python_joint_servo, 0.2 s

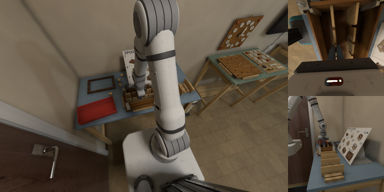R joints -7 28 133 -1 19 -82, 435 43 62, 0 -1 -100, 100 0 0, 5. Torso joints 538. Base. Camera -7 132 738, 54 -15 -83, -26 -97 0
arm.servo_j([-0.118, 0.491, 2.320, -0.025, 0.331, -1.433])
arm.gripper.move(0.005)
torso.move(0.538)
base.move(0.000, 0.000, 0.000)

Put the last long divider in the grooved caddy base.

arm.gripper.move(0.017)
